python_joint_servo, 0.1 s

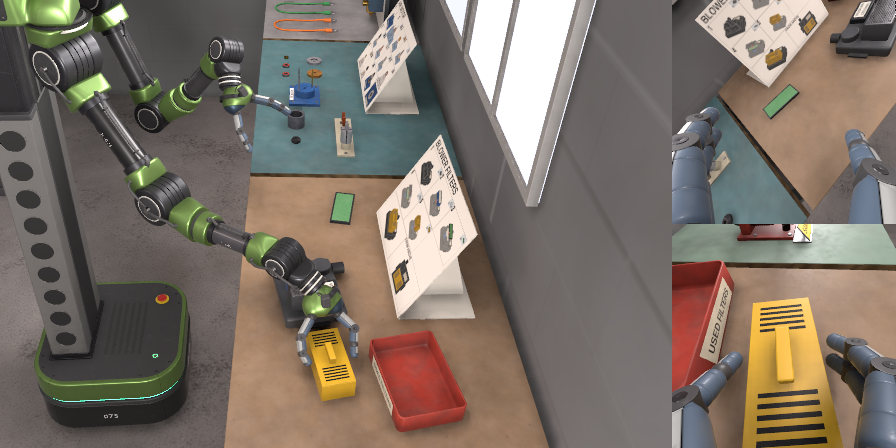R joints 36 34 58 4 -32 115, 651 -724 899, 11 -75 -65, -99 -14 0, 87, tips 0 -53 145, 12 52 146, -12 52 147. L joints -25 16 126 36 -113 58, 533 -64 1079, 69 -37 -62, -71 -53 -47, 126, tips 0 75 145, 12 -74 147, -12 -74 147. Torso joints 616. Base. Camera 500 -1747 2077, 11 78 -62, 99 -10 5
right.servo_j([0.628, 0.597, 1.019, 0.062, -0.567, 2.006])
right.gripper.move(0.087)
right.move_thumb(0.000, -0.053, 0.145)
right.move_index(0.012, 0.052, 0.146)
right.move_middle(-0.012, 0.052, 0.147)
left.servo_j([-0.440, 0.276, 2.191, 0.621, -1.976, 1.017])
left.gripper.move(0.126)
left.move_thumb(0.000, 0.075, 0.145)
left.move_index(0.012, -0.074, 0.147)
left.move_middle(-0.012, -0.074, 0.147)
torso.move(0.616)
base.move(0.000, 0.000, 0.000)

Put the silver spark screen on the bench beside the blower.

right.servo_j([0.636, 0.612, 1.163, 0.097, -0.776, 2.031])
right.gripper.move(0.089)
